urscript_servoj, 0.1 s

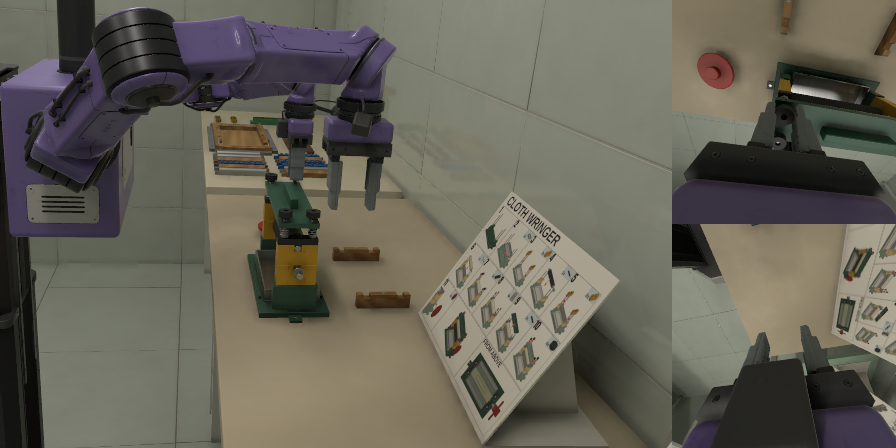R joints 151 51 39 102 -24 -105 -23, 478 -299 302, 0 0 -100, 100 -1 0, 46. L joints 86 50 106 110 -41 -129 -74, 466 185 213, 0 0 -100, 0 -100 0, 26. Torso joints 756. Base. Camera 236 -1285 605, 21 92 -32, 98 -19 8
servoj([2.6397, 0.8982, 0.6860, 1.7768, -0.4119, -1.8407, -0.4049]) # right
rq_move(130) # right
servoj([1.5082, 0.8806, 1.8426, 1.9230, -0.7171, -2.2553, -1.2929]) # left
rq_move(185) # left
set_torso([0.756])
set_base([0.000, 0.000, 0.0000])

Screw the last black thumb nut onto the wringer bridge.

servoj([1.5044, 0.8808, 1.8431, 1.9232, -0.7219, -2.2525, -1.2953]) # left
rq_move(254) # left
set_base([0.000, 0.000, 0.0001])
